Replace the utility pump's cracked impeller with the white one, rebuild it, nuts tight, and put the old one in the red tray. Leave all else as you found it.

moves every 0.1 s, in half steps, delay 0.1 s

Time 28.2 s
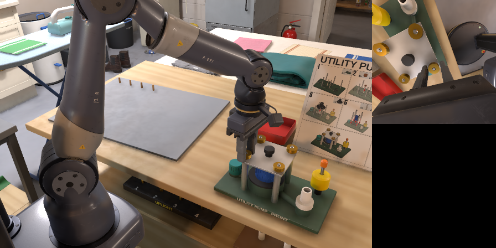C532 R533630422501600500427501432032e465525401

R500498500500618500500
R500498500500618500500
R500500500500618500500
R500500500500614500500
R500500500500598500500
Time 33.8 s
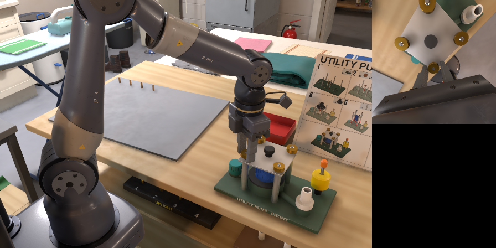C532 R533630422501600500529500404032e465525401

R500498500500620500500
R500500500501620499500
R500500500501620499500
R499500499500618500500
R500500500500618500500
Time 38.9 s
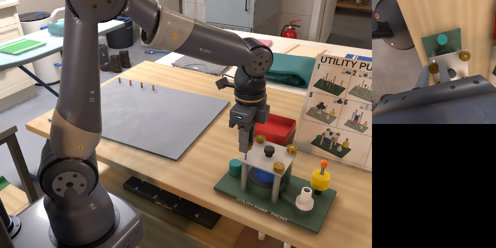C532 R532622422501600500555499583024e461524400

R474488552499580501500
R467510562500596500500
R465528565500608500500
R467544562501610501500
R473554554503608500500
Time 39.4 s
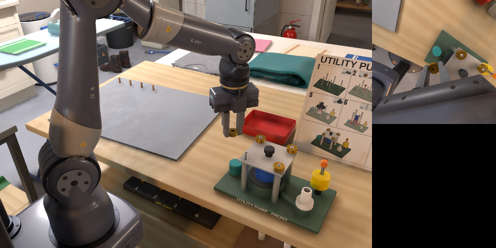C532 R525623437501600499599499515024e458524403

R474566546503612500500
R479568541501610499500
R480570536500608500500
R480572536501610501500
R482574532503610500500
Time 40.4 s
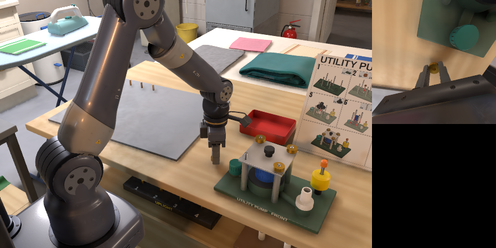C532 R516658454501600500497500400024e473534421

R499510499
hold
hold
R499504499499500501516
hold
hold
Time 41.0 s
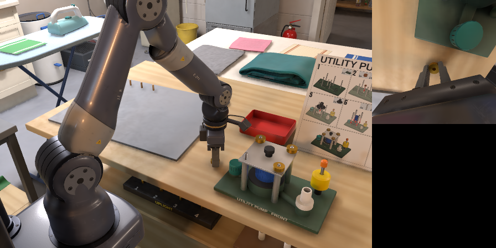C532 R516660454501600500496500400024e474535422

hold
hold
hold
R500484500
R500460500501504499500
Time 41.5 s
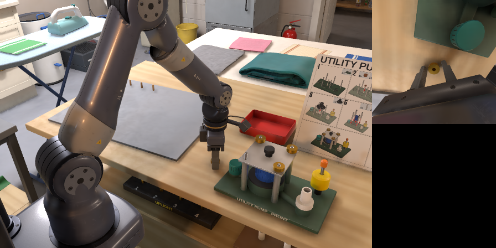C532 R516660454501600500496500400040e475535423

R507434495501526499500
R516414488501564501500
R528404482501592501500
R536404479500600500500
R546406474500604500500
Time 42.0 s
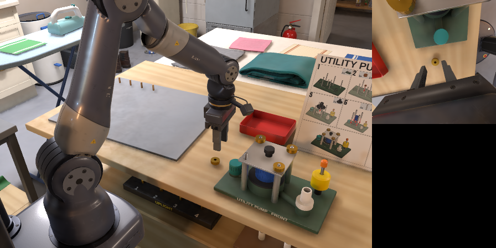C532 R520640452501600501447501415040e467529414

R554416468500602500500
R565430462500602500500
R577446454500602500500
R586462448500602500500
R588474448500600500500
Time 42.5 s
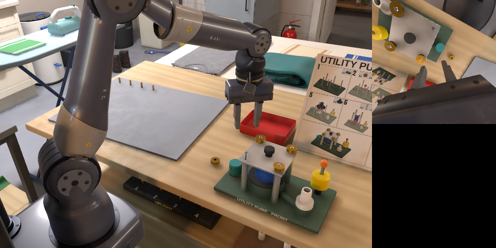C532 R538620442501600500400501496040e467527408

R587478450500598500500
R586482448500598500500
R570496456500584500500
R554512468499566499500
R533524482499544499500
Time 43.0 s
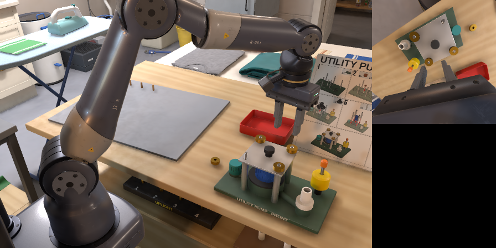C532 R559617429500600500431500573040e481534405

R512530492499524499500
R501526499500512500500
hold
hold
hold
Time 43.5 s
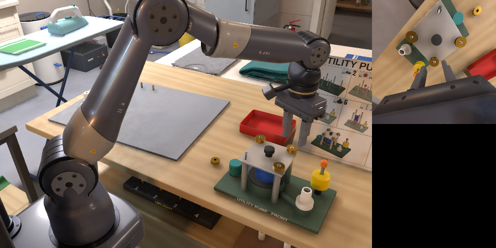C532 R563622428500600500445500584040e486537405

hold
hold
R497498500
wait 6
R497522497
R497542497500500497500
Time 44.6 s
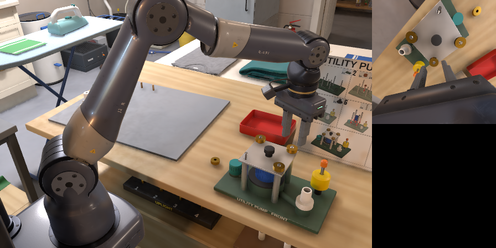C532 R562622428501600500445500584040e485537405

R499542499
R497530500
R497514500
R499504499
hold
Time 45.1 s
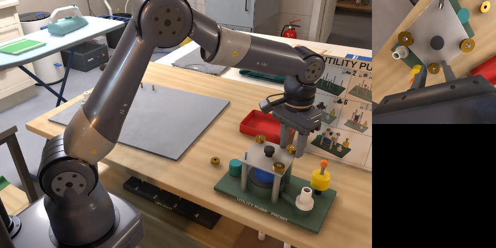C532 R562631427502600500445501584040e487538406

R499498499500500500460
hold
hold
hold
hold
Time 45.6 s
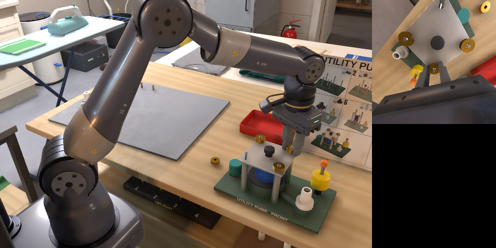C532 R562631427501600500445501583024e487538406

hold
R500500500500454500500
R500500500500408500500
R499500501500390500500
R499500501499390501500
R499500501499390501500
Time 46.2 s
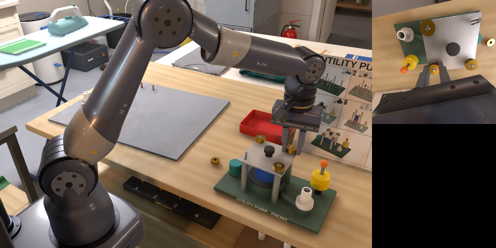C532 R562631427501600500406501534024e487538406

R497500500500388500500
R496500502500388500500
R496500502500390500500
R496500502500390500500
R494500500499388499500
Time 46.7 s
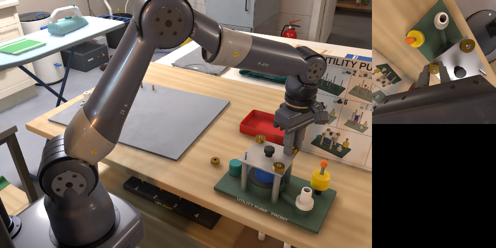C532 R563631427501600500424501435024e488538406

R494500500499390499500
R494500500499390501500
R493500499499390501500
R493500499499388501500
R493500499497388500500
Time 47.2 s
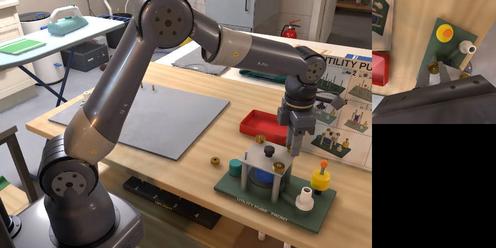C532 R563631428502600501518500402024e487538406

R494498497497390500500
R494498497497388500500
R494498497497388500500
R496498496497388500500
R496498496496390499500
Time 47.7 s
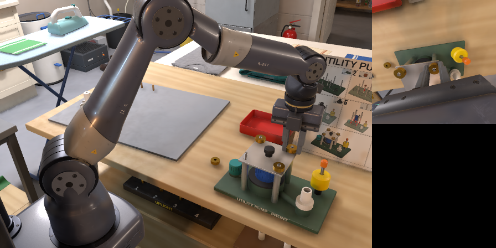C532 R563631428501600501594499465024e487538406

R496498496496390499500
R496498496499388499500
R497498494499390499500
R498498496499394499500
R498498496499408499500
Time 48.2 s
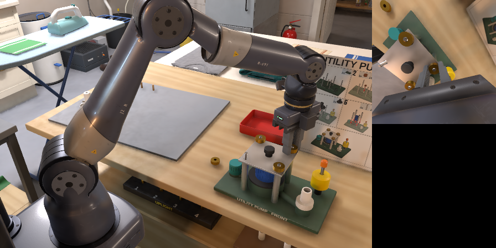C532 R562631428501600501578499563024e487538406

R498498496499430499510
R498500496499460499508
R499500499
hold
R500498500500508500500
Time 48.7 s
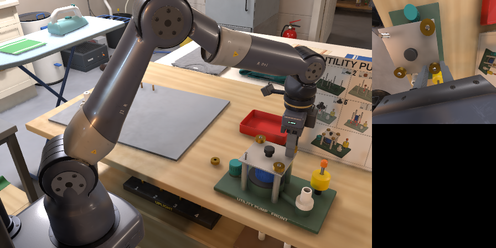C532 R562631427501600500544500590032e487538406

R499498499500546500500
R499498499500588500500
R499498499500608500500
R499500499501612499500
R499500499501612499500
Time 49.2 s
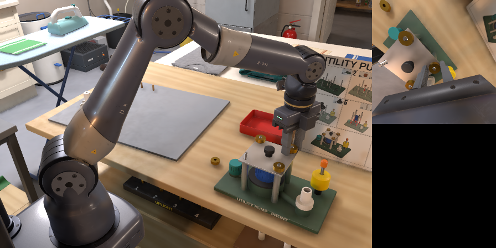C532 R562631427501600500590499544032e487538406

R499498501500612500500
R499498501500612500500
R499500499500612500500
R499500499500612500500
R499498499501610499500
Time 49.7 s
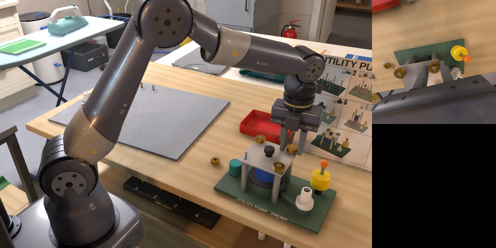C532 R562631427501600499583499444032e487538406

R499498499501610499500
R499498499501612501500
R500500500501612501500
R500500500501610499500
R497498500501610499500
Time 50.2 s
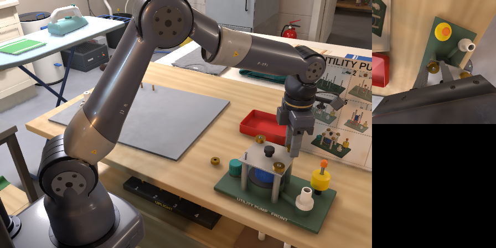C532 R562631427501600500493500400032e488538406

R497498500500612500500
R499498499500610500500
R500500500501610499500
R499500499501612499500
R499498499500612500500
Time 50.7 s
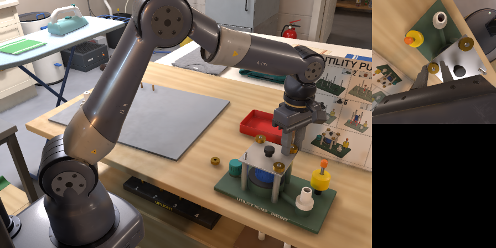C532 R562631428502600500410501456032e487538406

R499498499500612500500
R500500500501608499500
R497500500501592499500
R497498500500570500468
R500498500500538500500
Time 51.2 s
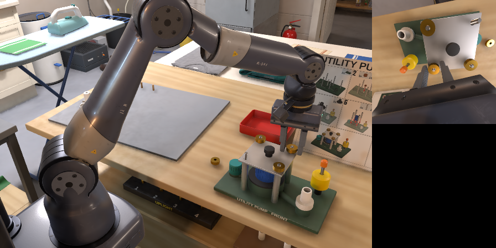C532 R562631427501600500412501547032e487538406

hold
hold
hold
hold
R497498500500454500500
R497498500500408500500
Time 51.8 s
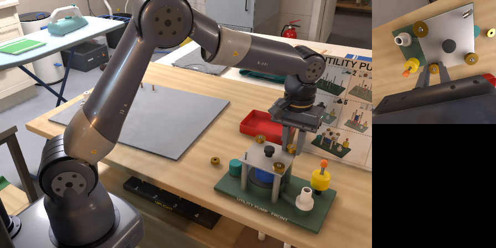C532 R562631427501600499415501552024e487538406

R497498500500392500500
R497498500500386500500
R497498500500388500500
R497498500499388501500
R496498499499390501500
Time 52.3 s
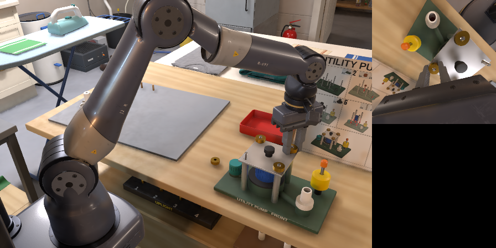C532 R562631427501600500411501455024e487538406

R496498499499386501500
R494498500499386501500
R496498499497390500500
R496498499497388500500
R496498499497388500500
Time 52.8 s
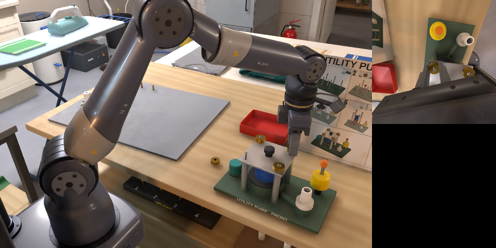C532 R563631428502600500494500400024e487538406

R494498497499386501500
R494498497497386500500
R494498497497388500500
R494498497497386500500
R494498497497386500500
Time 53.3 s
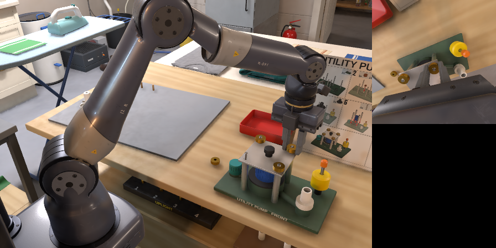C532 R563631428501600501584499445024e487538406

R496498496497388500500
R496498496499388499500
R496498496499388499500
R497498497499388499500
R497498497499388499500
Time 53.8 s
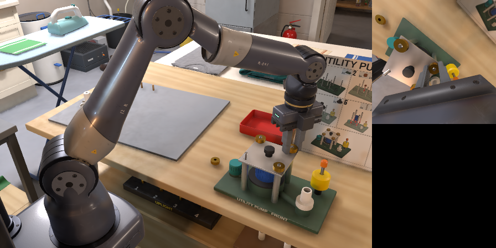C532 R562630428501600501590499544024e487538406

R497498497499386499500
R497498497499392499500
R497498497499406499500
R497498497499428499510
R499498499499460499508
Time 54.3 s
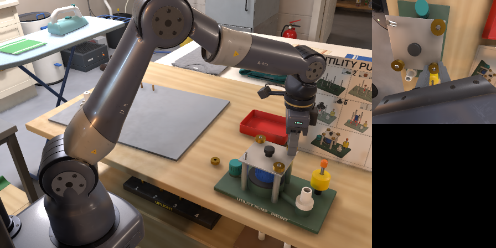C532 R562630428501600500515500599024e487538406

R499498499
hold
R499500499500508500500
R499500499500550500500
R500498500501596499500
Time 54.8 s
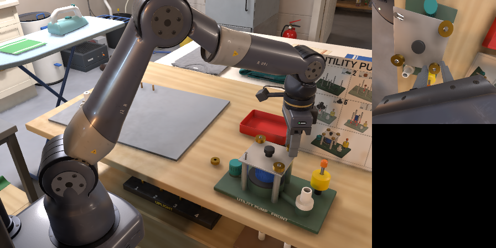C532 R562630427501600500511500599032e487538406

R500498500501616499500
R499498499500620500500
R499500499500620500500
R499500499500618500500
R499498499501620499500
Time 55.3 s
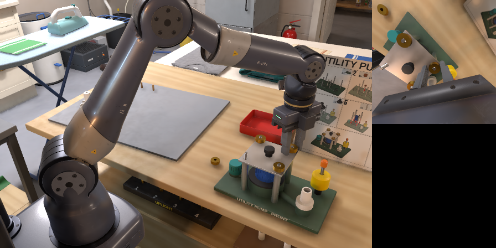C532 R562630427501600500593499537032e487538406

R500498500501620499500
R497498500501622501500
R497500500501618501500
R499500499500618500500
R500498500500622500500
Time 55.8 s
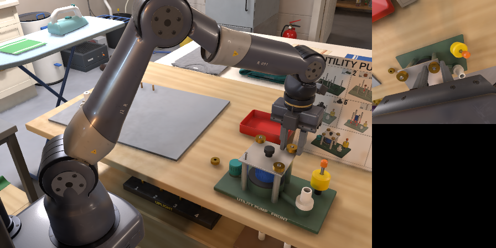C532 R562630427501600500574499433032e487538406

R500498500501620499500
R499498499501620499500
R499498499500618500500
R499500499500618500500
R497500500501618499500
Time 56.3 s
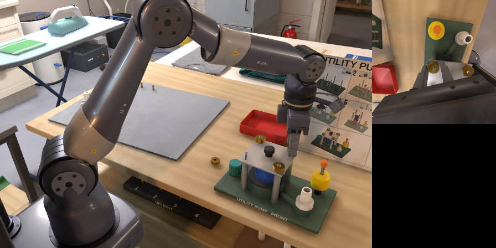C532 R562630427501600499472500404032e487538406

R497498500501622499500
R500498500503620500500
R500500500501618501500
R499500499500620500500
R499498499500620500500
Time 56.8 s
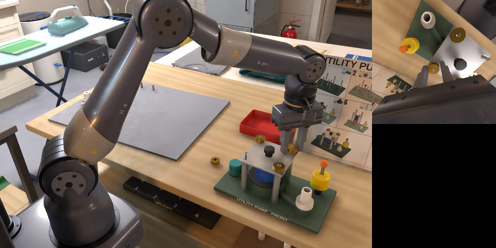C532 R562630427501600500401501484032e487538406

R499498499501620499500
R499498499501618499500
R497498500500600500500
R500498500500574500468
R500500500500542500500
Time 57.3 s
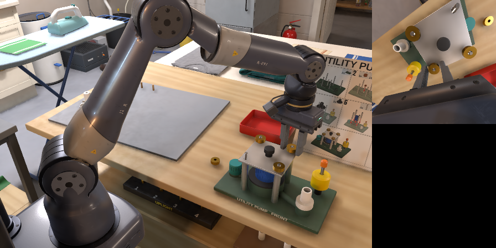C532 R562630427501600500434501575032e487538406

hold
hold
hold
hold
R499500499500450500500
R499500499500400500500
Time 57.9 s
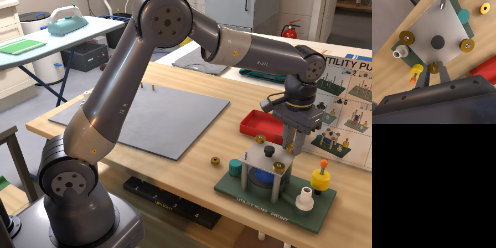C532 R562630427501600500440501580024e487538406

R497500500500382500500
R497500500500382500500
R497500500499380499500
R497500500499382499500
R497500500499378499500
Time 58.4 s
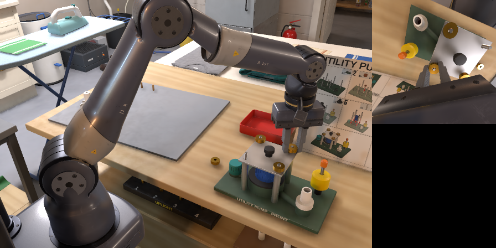C532 R562630427501600500401501483024e487538406

R496500499500380500500
R496500499499380501500
R496500499497382500500
R496500499499382499500
R496500499499380501500
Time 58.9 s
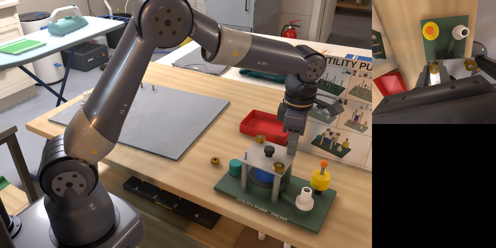C532 R563630428502600500472501404024e487538406

R496500499499378501500
R494500497497378500500
R494500497497380500500
R494500497497380500500
R494500497497380500500
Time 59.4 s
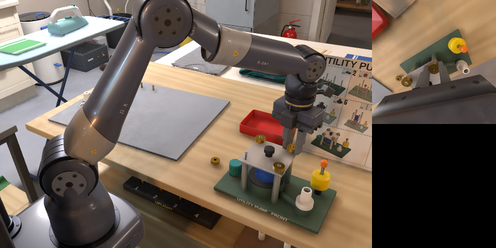C532 R563630428501600501574499433024e487538406

R496500496497380500500
R496500496497382500500
R496500496497380500500
R497500497499378499500
R497500497499380499500
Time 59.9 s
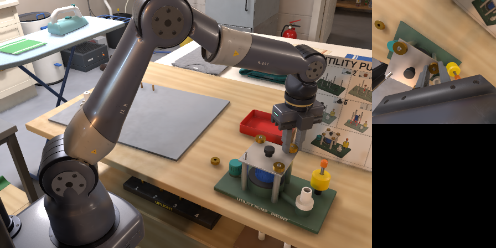C532 R562630428501600501592499538024e487538406

R497500497499380499500
R497500497499382499500
R497500497499402499500
R497500497499428499510
R499500499499458499508
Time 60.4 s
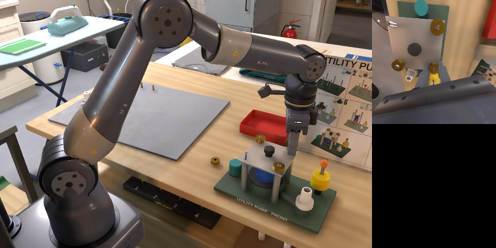C532 R562630428501600500517500599024e487538406

hold
R499498499
R499498499500508500500
R499498499500550500500
R500498500501594499500
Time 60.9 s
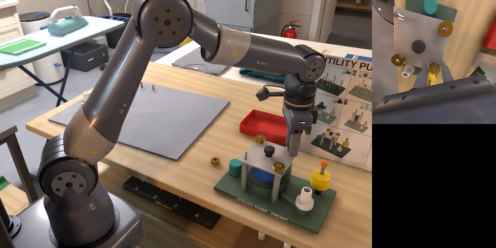C532 R562630427501600500512500599032e487538406

R499498499501614499500
R499498499500618500500
R499500499500620500500
R499500501500620500500
R499498501501620499500
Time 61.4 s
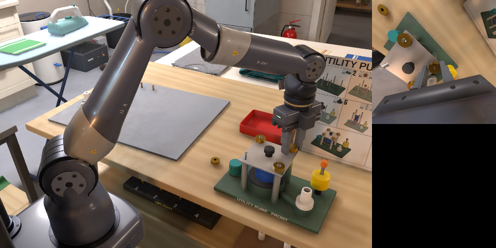C532 R562630427501600500593499537032e487538406

R499498499501618499500
R499498499501620501500
R499500499501618501500
R499500499500618500500
R499498499500620500500
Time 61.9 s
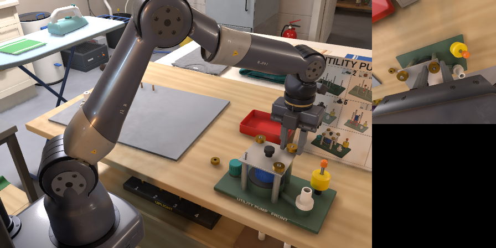C532 R562630427501600500574499433032e487538406

R500498500501618499500
R500500500501620499500
R497500500500620500500
R497498500500618500500
R499498499501618499500
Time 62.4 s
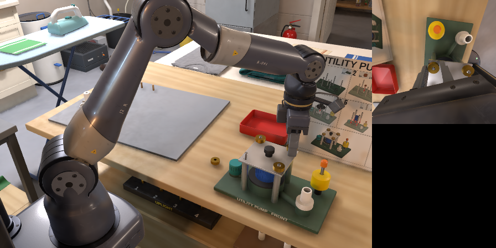C532 R562630428501600499471500404032e487538406

R499498499501618499500
R499500499503620500500
R500498500501620501500
R500498500500620500500
R500500500500620500500
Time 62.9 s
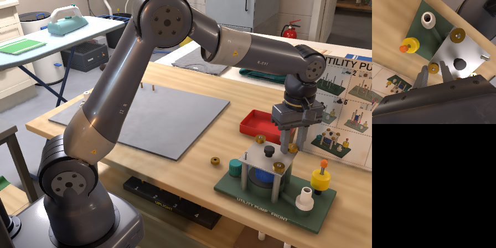C532 R562630427501600500401501483032e487538406

R497500500501622499500
R499498499501616499500
R499498499500598500500
R499498499500576500468
R499500499500540500500
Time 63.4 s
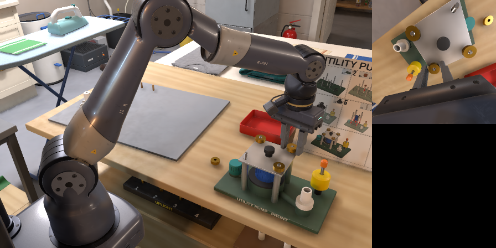C532 R562630427501600500434501575032e487538406

R497498500500514500500
hold
hold
hold
R500500500500450500500
R500500500500400500500
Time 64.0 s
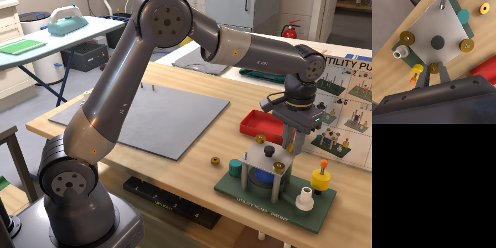C532 R562630427501600500444501583024e487538406

R499500501500382500500
R497500500500380500500
R497500500500382500500
R497500500500380500500
R496500502499378499500
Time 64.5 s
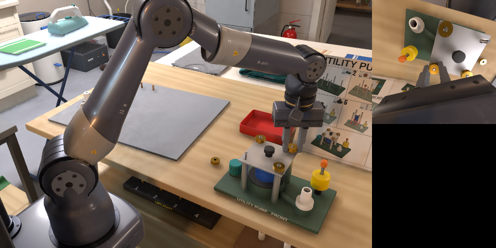C532 R562630427501600500400501495024e487538406

R496500502499380499500
R494500500499380501500
R494500500499380501500
R494500500499380501500
R494500500499382501500
